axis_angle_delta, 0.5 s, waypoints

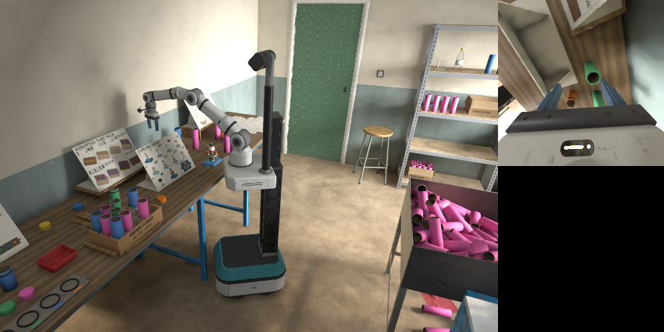R 639 -386 308, -1 1 -100, 66 -75 -1, 76. Base. Camera 305 1861 1057, -14 -89 -43, -99 15 1

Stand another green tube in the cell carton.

position: -0.4 -4.8 -2.4; rotation: -0.47 -0.33 0.82 1.2
base: 0.0 0.0 0.0
